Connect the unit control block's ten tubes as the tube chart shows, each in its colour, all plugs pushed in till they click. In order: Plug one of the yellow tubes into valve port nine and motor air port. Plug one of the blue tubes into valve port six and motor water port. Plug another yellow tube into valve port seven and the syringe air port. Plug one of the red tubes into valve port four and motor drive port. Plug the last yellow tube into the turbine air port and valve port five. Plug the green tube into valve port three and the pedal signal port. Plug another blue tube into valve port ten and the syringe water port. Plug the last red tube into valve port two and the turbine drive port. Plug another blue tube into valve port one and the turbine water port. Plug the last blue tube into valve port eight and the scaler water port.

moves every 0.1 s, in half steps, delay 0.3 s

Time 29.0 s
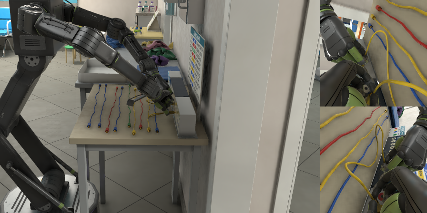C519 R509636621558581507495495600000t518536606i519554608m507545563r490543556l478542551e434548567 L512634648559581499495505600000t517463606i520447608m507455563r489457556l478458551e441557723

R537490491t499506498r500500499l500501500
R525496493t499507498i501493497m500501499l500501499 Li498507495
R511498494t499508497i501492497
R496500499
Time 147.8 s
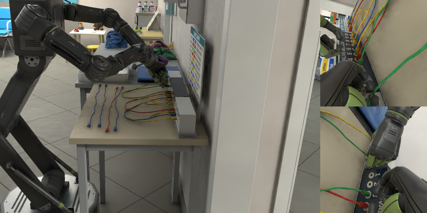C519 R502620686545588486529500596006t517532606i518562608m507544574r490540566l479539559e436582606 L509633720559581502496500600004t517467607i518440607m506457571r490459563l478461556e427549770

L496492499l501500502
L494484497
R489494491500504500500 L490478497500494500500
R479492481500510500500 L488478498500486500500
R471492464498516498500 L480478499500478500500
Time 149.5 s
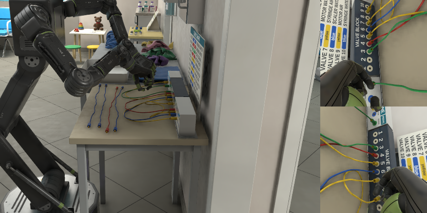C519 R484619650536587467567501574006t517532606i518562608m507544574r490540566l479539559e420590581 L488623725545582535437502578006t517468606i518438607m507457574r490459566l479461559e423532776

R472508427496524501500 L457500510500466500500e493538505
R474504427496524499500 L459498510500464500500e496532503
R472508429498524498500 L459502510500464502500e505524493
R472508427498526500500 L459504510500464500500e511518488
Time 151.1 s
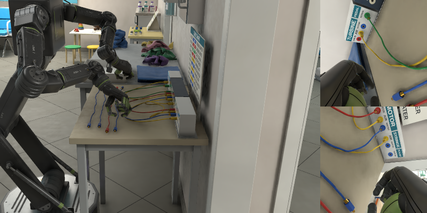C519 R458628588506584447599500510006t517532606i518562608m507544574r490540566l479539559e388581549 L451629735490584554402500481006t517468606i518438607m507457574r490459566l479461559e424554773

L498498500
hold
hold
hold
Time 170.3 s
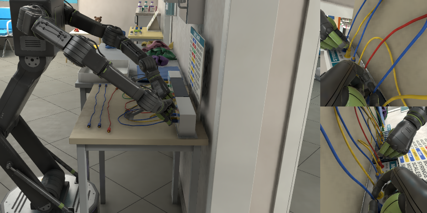C519 R511635596558579519496479598000t517537606i520554608m506545563r489543556l478542551e428555561 L512634641558579520496479598000t517462606i519445608m507455563r490457557l478459552e438566710

Rt501505497i500495497m500499502r500499502l501499502 Lt500497498i500503498m500501502r500501502l500501501
Rt501499499i499502499m500500506r501496504l501499503 Lt500502500i499497499m500500506r500501504l501502505
Rt500495500i498507500m500499510r501498508l501498507 Lt500505500i499494499m500501510r500502508l501503506
Ri498508500m500499509r500499507l500499504 Lt500506500i499493500r500501505l501501506
Rt500496501 Lt500504500i499496500l500500504
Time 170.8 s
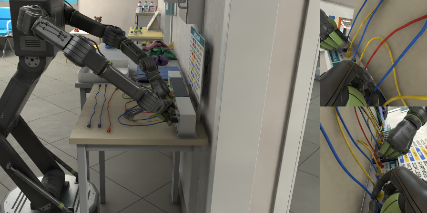C519 R511635596558579519495479598000t517537606i520554608m506544564r490542557l478542552e428555561 L512634641558579519495480598000t517462606i519445608m507456564r490458557l478459551e438566710

Rr500500502l500500502 Lm500500502r500500502l500499503
Lr500500502
R496496503r500500501 Lr500500502
R490488501 L494488501r500500502
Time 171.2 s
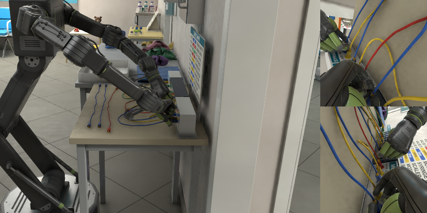C519 R511635596558579519495479598005t517532606i518562608m506543574r490540565l478540557e428555561 L512634641558579519496480598006t517468606i518438608m507456573r490459563l479461558e438566710

R484480500500502500500l500499501 L488480502
R482476498500508502500 L479472509500492498500e505496525
R482476498498516502500t500501500l501499501 L468468520498484498500e504504542
R473472498498526502500 L455468542496474499500e501508564
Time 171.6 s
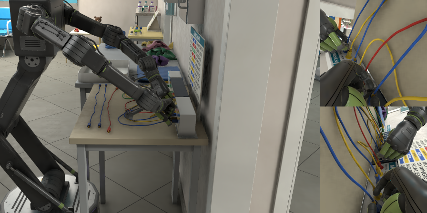C519 R510634596558579519495479598006t517532607i518562608m506543574r490540566l478540559e427554560 L511632641558580519496480598006t517468606i518438607m507456574r490460566l479461560e438565710

R463468497499534504500 L446470564496466499500
R453470496497536505500 L442476575495462497500
R449476495497536505500 L442484579495462497500
R449482493497536505500 L444490580495462497500
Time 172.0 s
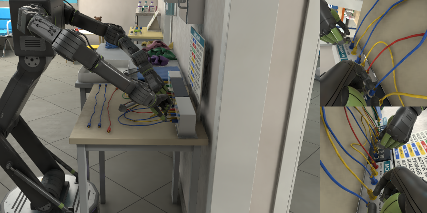C519 R506629595559580510511480597005t518532607i518562608m506543574r490540566l479539560e421548553 L504626648555579526481481596006t517468606i518438607m507456574r490459566l479461560e439565721

R449486493497536505500 L446492580496462499500
R447492493497536506500 L447496582496462499500e477516554
R447494493497536506500 L447498582496462499500e476514550
R447496493497536505500 L447500582498462498500e472516548
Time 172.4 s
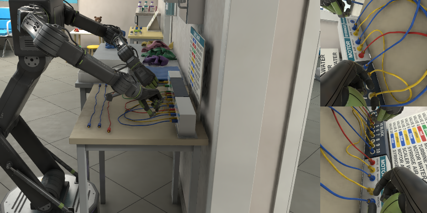C519 R495624593556582491538484591005t518532607i518562608m506543574r490540566l479539560e409544544 L491623665549579538454486588006t517468606i518438607m507456574r490459566l479461560e436569738

R447496493497536505500 L447502582498462498500e470518544
R449498493497536505500 L447502582496462499500e468516545
R448502491497538505500 L447504584496460499500e465516543
R447502493497538505500 L449506584498460498500e465514541
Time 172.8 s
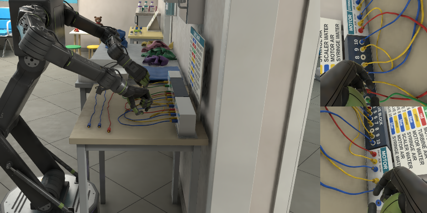C519 R483623590548584475562488578005t518532607i518562608m506543574r490540566l479539560e400546539 L480622683538580547431491572006t517468606i518438607m507456574r490459566l479461560e430573751

R447504493497536505500 L447508582498462498500e463512541
R449506493495536505500 L447508582498462498500
R449506493495536505500 L446508580496462499500
R449508495497536505500 L444512580496462501500
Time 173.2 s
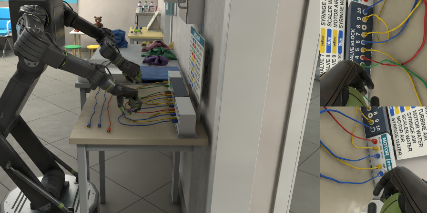C519 R472624588536585461582492557005t518532607i518562608m506543574r490540566l479539560e396547538 L468623701525581553413495549006t517468606i518438607m507456574r490459566l479461560e422576762

R449510495497536505500 L444512580498462498500
R449512495495536505500 L442514577498462498500e455500538
R453514496495536505500 L441516571496464499500
R461514497497530505500 L448516551498472498500
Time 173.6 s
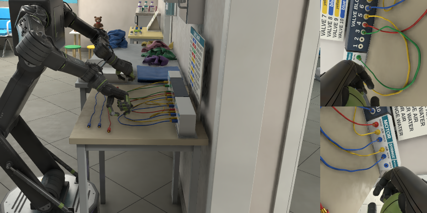C519 R460626586521585452594496533005t518532607i518562608m506543574r490540566l479539560e397549539 L456626719511583555403498523006t517468606i518438607m507456574r490459566l479461560e412579771

R472512500497520505500 L462516531498480498500
R486506500498510502500 L478510513500488500500
L493502505
hold
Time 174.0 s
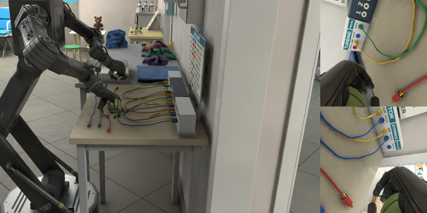C519 R451629584506584446600499510005t518532607i518562608m506543574r490540566l479539560e402554542 L444629732499584554400500499006t517468606i518438607m507456574r490459566l479461560e402579779

hold
hold
hold
hold
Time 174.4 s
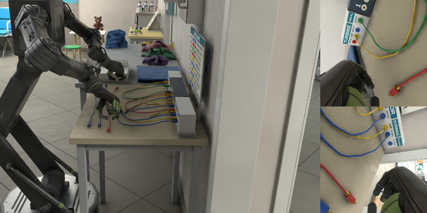C519 R450630584504584446600500507005t518532607i518562608m506543574r490540566l479539560e403555543 L443630733497584555400500495006t517468606i518438607m507456574r490459566l479461560e400580779

L498500498
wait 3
R494516515 L497516490498510500500
R490532528 L493532481498518500500
R490538532498502498500 L493538479500520500500
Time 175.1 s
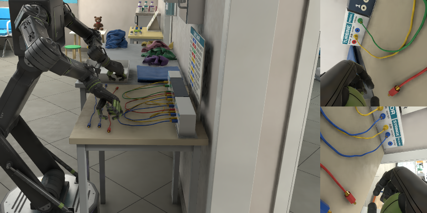C519 R450630584504584446600500507005t518532607i518562608m506543574r490540566l479539560e403555543 L442630733497584555400500495006t517468606i518438607m507456574r490459566l479461560e400580779

R490538530 L493536479500520500500
R492532517 L494530487500514500500
R497522506 L497522496
R498516500e507502505 L498516500e504502497
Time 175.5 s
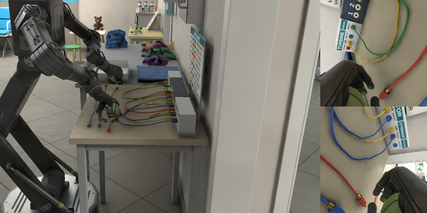C519 R448635589503584446600500506005t518532607i518562608m506543574r490540566l479539560e407561546 L442636729503584554400500506006t517468606i518438607m507456574r490459566l479461560e400581778

R498510500 L498512500
R500504500
L498500500
Rt500499500 Li500500501
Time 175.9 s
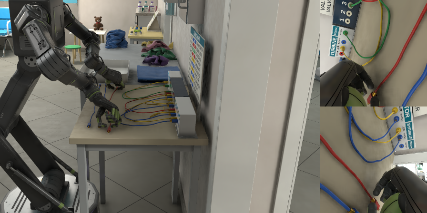C519 R448642591503584445600500506005t518532607i518562608m506543574r490540566l479539560e409565549 L442642727506584554401500512006t517468606i518438607m507456574r490459566l479461560e399583778

Rt500504500i500495500 Lt500495500i500504501
hold
Ri501495500 Li500505500
Rt500502500i500495500 Li501505500
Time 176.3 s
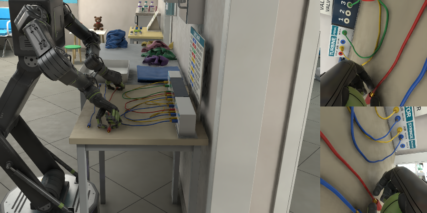C519 R448642591503584445600500506005t517532607i518562608m506543574r490540566l479539560e410565549 L442643728506584554401500512006t517468606i518438607m507456574r490459566l479461560e399583777

Ri500495500 Li501505500
Rt500501500i501495500 Lt500499500i500505500
Rt500498499i500499499 Lt501502500i499500500
Rt501502498i501496498m500500499r500500499l500500499 Lt501499499i500501499m500500499r500500499l500500499
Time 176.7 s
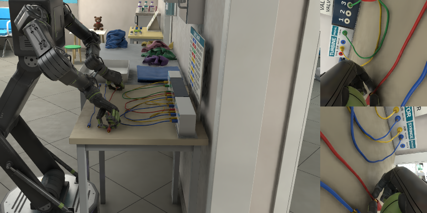C519 R448642591503584445600500506000t517537607i518556608m506543574r490540566l479539560e410565549 L442642727506584554401500512000t517463606i518443608m507456574r490459566l479461560e399583777

Rt501505497i501494497m500500497r500500497l500500498 Lt501496497i501503497m500500497r500500497l500500497
Rl501500497 Lt501494497i501506497l501500497
Rt500503498i500497498m500500497r500500497 Lm500500497r500500497
R498498498m500500497r500500497l501500497 L499500504m500500497r500500497l501499498
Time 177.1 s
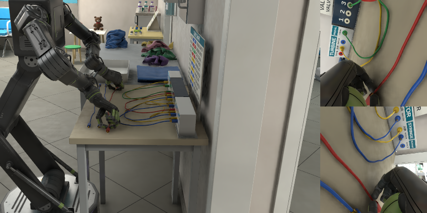C519 R448642591503584445600500506000t517536606i519554608m506543574r490540566l479539559e410565549 L442642727506584554401500512000t518464606i519445607m507456574r490459566l479461560e399583777

R499498496m500500497 L499500506m500500497r500500497l500500498
Rm500500497r500501498l500501498 Lm500500497r500500497l500500498
Lm500500497r500500497l500500498
R498498500
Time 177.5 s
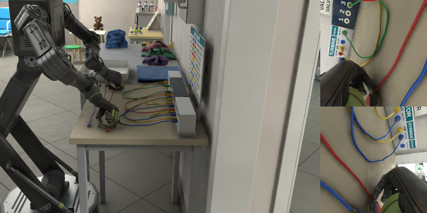C519 R448642591503584445600500506000t517535606i519553608m507543570r490540562l479539556e409565549 L442642727506584554401500512000t518464606i519445607m507456570r490460562l479460556e399583778

Lm500500497r500499497l500499498
Rm500501500r500501499l500501500
R498496500t500502499i500500499m500501501r500501501l500500501
Rt500499500i499505500m500501504r500500502l500500502 Lm500499498r499499499l500499499
R498494502t500497501i499508500
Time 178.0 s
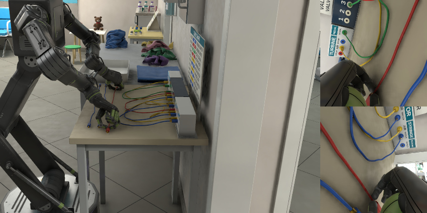C519 R448642590503584445600500506000t517535606i519553608m507543567r490541560l479540554e409565549 L442642728506584554401500512000t518464606i519445607m507456565r490459558l479459553e399583778

R498494502i499507500m499501503r500500502l500500502
R498494500t500497500m499500502r500500502 Lr500499499l500500499
R498490500m500500502l500500502
R498482502r499500502
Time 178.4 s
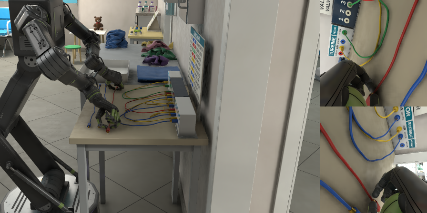C519 R448642590503584445600500506003t517534606i518559608m507544571r490541562l479540556e409564549 L442642728506584554401500512000t518464606i519445607m507455563r490458556l478458552e399583778

R500472500m500500501
R499466494m500499501r500500502l500499501
R500462486r500499501
R500462484m500499501
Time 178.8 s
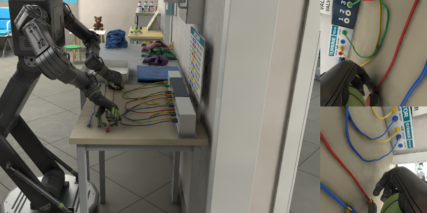C519 R448639590503584445600500506006t517532606i518562608m506544573r490541565l478540558e409564548 L442642728506584554401500512000t518464606i519445607m507455563r490457556l478458551e399583778

R500464486l501500501
R499476492
hold
hold
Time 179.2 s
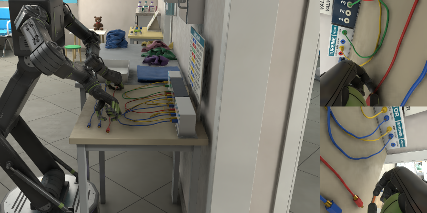C519 R448631587504584445600500506006t517532606i518562608m506543574r490540566l478539559e406559545 L442642728506584554401500512000t518464606i519445607m507455563r490457556l478458551e399583778

R498498500500500500500
hold
R497504505
R494532517
R490558528e530538528
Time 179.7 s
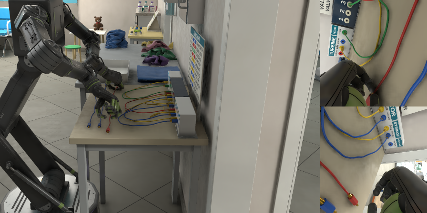C519 R448630586504584445600500506006t517532606i518562608m506543574r490540566l479539560e404557544 L442642728506584554401500512000t518464606i519445607m507455563r490457556l478458551e399583778

R491552521
R497530510
R498516502
R498510500
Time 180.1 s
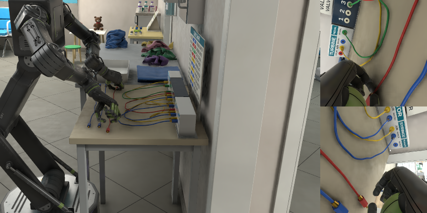C519 R447637589503584445600500506006t517532606i518562608m506543574r490540566l479539560e408562547 L442642728506584554401500512000t518464606i519445607m507455563r490457556l478458551e399583778

hold
R498500502
hold
hold
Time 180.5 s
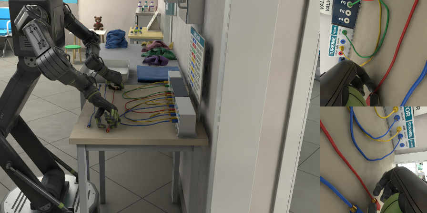C519 R447642590503584445600500506006t517532606i518562608m506543574r490540566l479539560e409565549 L442642728506584554401500512000t518464606i519445607m507455563r490457556l478458551e399583778

R500500498
R501502496t500505500i500495500
hold
hold
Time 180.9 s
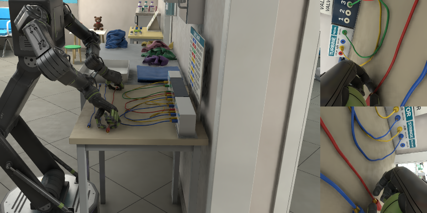C519 R447642590503584446600500506006t517532606i518562608m506543574r490540566l479539560e409565549 L442642728506584554401500512000t518464606i519445607m507455563r490457556l478458551e399583778

Ri500495500
hold
Rt500501500i500495500
Rt500499499i500499499
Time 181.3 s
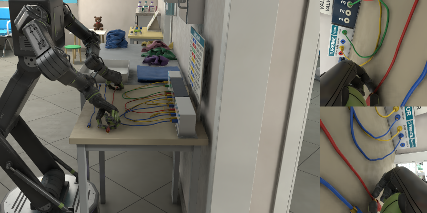C519 R447643590503584445600500506000t517536606i518558608m506543574r490540566l479539560e409565549 L442642728506584554401500512000t518464606i519445607m507455563r490457556l478458551e399583778

Rt501502498i501498498m500500498r500500499l500500499
Rt501504497i501496497m500500497r500500497l500500497
Rt501505498m500500497l501500497
R496500501i501495498m500500497r500500497
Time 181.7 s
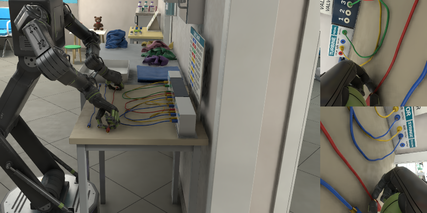C519 R448642590504584446600500506000t517536606i519555608m506543574r490540566l479539560e409565549 L442642728506584554401500512000t518464606i519445607m507455563r490457556l478458551e399583778

R498500498t501505498m500500497r500500497l501501498
R497500494m500500497l500500498
Ri500494498m500500497r500500497l500500498
Rm500500497r500501497l500500498
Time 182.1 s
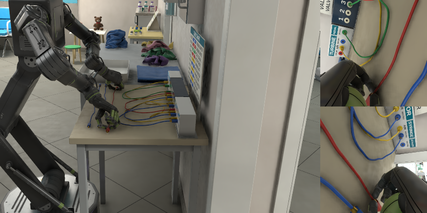C519 R447643590503584446600500506000t518536606i519555607m506543571r490540563l479539557e409565549 L442642728506584554401500512000t518464606i519445607m507455563r490457556l478458551e399583778

hold
Rt500506497m500500497r500501498l500501498
R500500498
R504496501496494501500 L500498502502502498500
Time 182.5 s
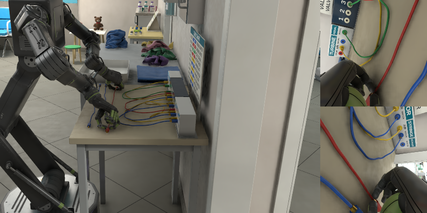C519 R447643589504584446600500506000t518536606i519555607m507543567r490540559l479540554e408564548 L442642728506584554401500512000t518464606i519445607m507455563r490457556l478458551e399583778

R509492505492484503500t501505498i501495498m500501499r500501499l500501499 L504494501506504497500t500495498i501505498
R516486514490474503500i501496498 L508488501508508499500
R523482521488468504500t500503499i500497499m500501500r500502499 L512484500508512499500t500497499i501503499
R524480527488464502500t500502499i500498499m500500502r500501501l501499501 L512484502508512497500t500498499i500502499m500500502r500500502l501501502
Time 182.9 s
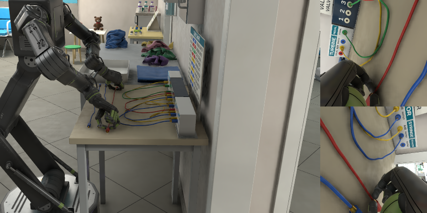C519 R448642590504583445600500508000t517536606i519555608m507543564r490541558l478541552e408564548 L442642728507584554401500512000t518464606i519445607m507455563r490457556l478458551e399583778

R522482531488464502500m500500503r500500502l501499502 L512484502507512495500m500501503r500501503l501501503
R521482534488464502500m500500503r500499503l501499502e519486507 L514484502507514495500m500501504r500501503
R521484535488464502500m500500503l500500502 L517484504508516497500r500501502
R521486537488464500500 L519484505508514497500
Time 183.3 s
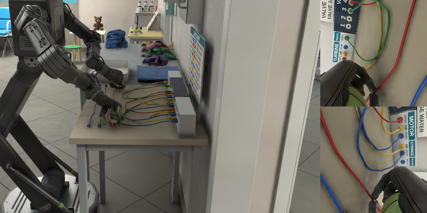C519 R453639593515579440595504530000t517536606i519554608m507544564r490543557l478541552e410563549 L445640728512580558402500520000t518464606i519445608m507455563r490457556l478459551e400581778

R520488540490464499500 L519486507507514495500
R520486542490464499500 L519486507507516495500
R520486546492464499500 L519484509505518495500
R521486552494462501500 L522484511501518496500
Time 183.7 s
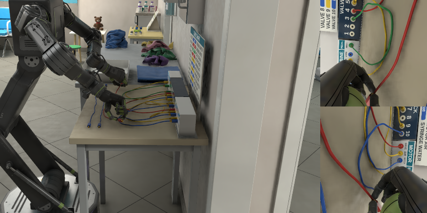C519 R458636601532573440583509554000t517536606i519554608m507544567r490542560l478541554e414560551 L449636729521576561405502530000t518464606i519445608m507456567r490459559l478459554e401579780

R522486556497462505500e526478513 L524486513498520498500
R524486559499464506500 L528484512496522499500
R525484565499464506500t501503499i501497499 L530484514496522499500
R526484571499462506500i501496498m500500499 L535484517494526499500
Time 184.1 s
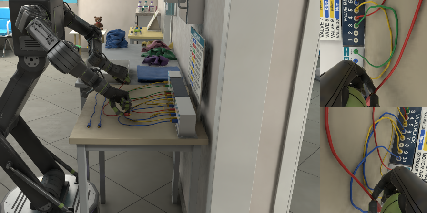C519 R464633611548569446565513575000t517536606i519554608m507544568r490542560l478541554e418559553 L455633731531573561409503542000t518464606i519445608m507456567r490459559l478459554e400574783

R529484579499462506500t501504498r500500499l500500499 L537484519494528499500i500503499m499500501r500500501l500500501
R530484587499464506500t500505498m500500498r500501498l500500498e553474551 L541484521494530497500t500497499e481454525
R533484592499466506500i500495497m500500497l500501498 L543482522494532497500i501504498m500499500r500499500
R533484596499470504500r499501498l500501498 L546484524494534499500t501496498m500499498r500499498l501500499
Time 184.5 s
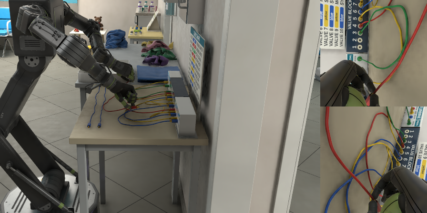C519 R470631626558571460541517590000t518536606i519554608m507544568r490542560l478541554e425555558 L462630734542575552418505558000t518464606i519445608m507456567r490459559l478459554e397566789

R534484598499474504500t501506497i501495497m500501498r499501498 L546484524494534499500t501495498l501499498
R533484596499478504500 L545484522494534497500i501505498m500500497r500499497
R533484594500482502500e542476585 L545484520494534497500l500499498
R533486594500486502500e536478590 L547484520494534499500m500500498
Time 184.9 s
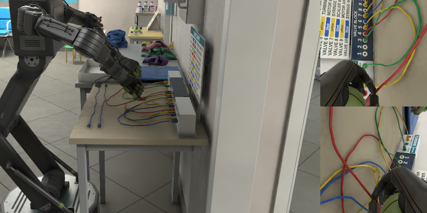C519 R478628647564573475516520597000t517536607i519554608m507544564r490543558l478541552e437549570 L473627738553576538434509575000t517464606i519446608m506456567r490458560l478459554e393557794

R535484594500490502500e531476595 L547484518492534499500
R537484594501492506500e523482596 L549484516490536503500
R537486592501496510500e514490591 L549486516491536507500
R541482591501498510500e509506594 L552480513493536507500
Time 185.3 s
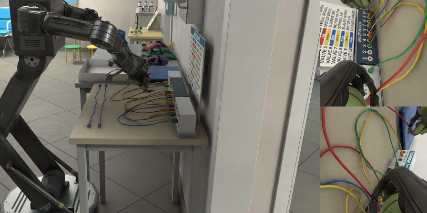C519 R486626669565574483501521598000t518536607i519554608m507545563r490543556l478542552e446545589 L484624743562576519456513589000t518464607i519446608m506455564r490457557l478458552e393551795

R542484583501500510500e502514593 L546486510493534509500e566486465
R535482566501500508500 L537484505495528507500e560492464
R526486545501500506500 L526488500497520506500
R513492520 L512492498499510504500t500496498i500503498m500500501
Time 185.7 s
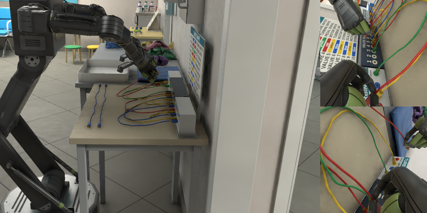C519 R495624689561578485497521598000t518536607i519554608m507545563r490543556l478542552e450543610 L495622746561579497480519596000t518464607i519446608m506455563r490457557l478458552e404545791

Rt500505498i501496498m500500499 Lt500497498m500500502r500501502l500501501
Rm499500500 Lm500501503l500501502
Rt500503499i500497499m500499502r500499501l501500501 Lm500501503r500501503l501501502
Rm500499503r500499502l501499502
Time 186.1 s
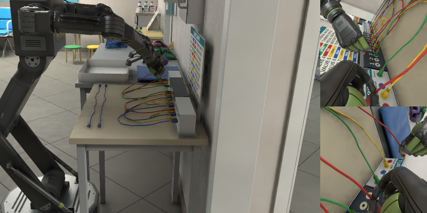C519 R502622701557581485496521598000t518536607i519554608m507545563r490543556l478542552e449543622 L502620747557581485495521598000t518464607i519446608m506455563r490457557l478458552e413544785

R498498498m500499503r500499503
R497498496m500500503l501499502 L497498496
hold
L497498496
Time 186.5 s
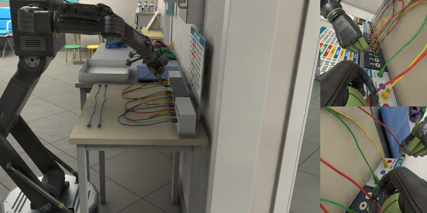C519 R501621700557581485496521598000t517536607i519554609m506544565r490542558l478541552e449543622 L502619746557581486495521598000t517464606i519446608m506457567r490459560l479459554e413544785

hold
hold
R496510499501500504500 L497510496501502504500
R496524499501500508500 L499524496499504508500
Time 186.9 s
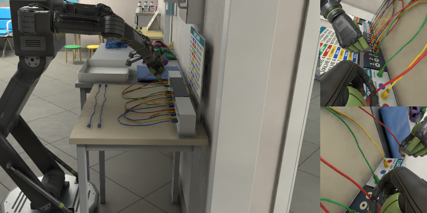C519 R502622700557581485496521598000t517536607i519554609m506544568r490542560l479540554e449543622 L502620746557581486495521598000t517464606i519446608m506457567r490459560l479459554e413544785

R500540500499498510500e492548515 L502540498500504512500
R504550499500498512500e486570516 L506548499500506514500
R502546498500498512500e484568516 L504542499500506514500
R500532498501498510500t501504498i501497498e486550516 L502528498501504510500
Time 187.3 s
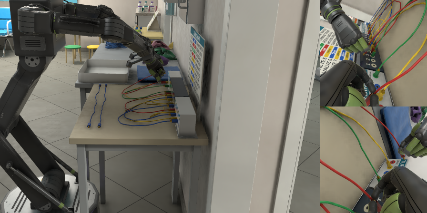C519 R501625700554583485495521598000t517536607i519554609m506544568r490542560l479540554e449545623 L502624746553583484495521598000t517464606i519446608m506457567r490459560l479459554e415546783

R498514498501500504500e492526513 L500512498
Re495512507
Rr500499501
hold
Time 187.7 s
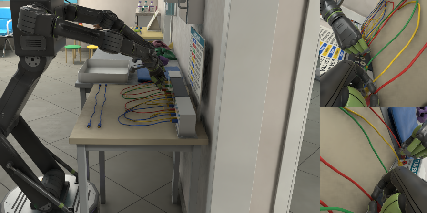C519 R502635701547587486492520598000t517536607i519554609m506544568r490542560l479540554e446558625 L503633746544588482497521598000t517464606i519446608m506457567r490459560l479459554e422552776

hold
R506500497501502496500 L504500497500500502500
R512500496501502494500 L510502497
R512498496e495512511 L510500497
